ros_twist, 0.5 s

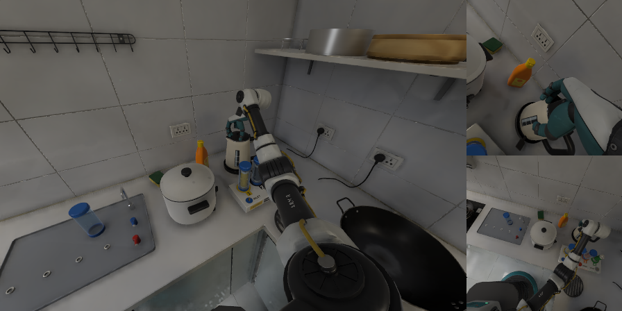R 555 -582 1078, 0 0 -100, 100 7 0, 46, tips 15 16 124, 23 77 125, 7 78 125, -10 40 66, -21 39 59. Base. Head -45 34. Camera 73 -71 1465, 56 -58 -58, -71 -71 2

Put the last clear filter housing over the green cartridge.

twist: {linear: {x: 0.001, y: 0.002, z: 0.001}, angular: {x: 0.00, y: 0.00, z: 0.00}}
gripper: {position: 0.046}
thumb: {thumb_x: 0.000, thumb_y: 0.000, thumb_z: 0.000}
index: {index_x: 0.000, index_y: 0.000, index_z: 0.000}
middle: {middle_x: 0.000, middle_y: 0.000, middle_z: 0.000}
ring: {ring_x: 0.000, ring_y: 0.000, ring_z: 0.000}
little: {little_x: 0.000, little_y: 0.000, little_z: 0.000}
cmd_vel: {linear: {x: 0.003, y: 0.196}, angular: {z: 0.582}}
head: {pan: 0.00, tilt: 0.00}
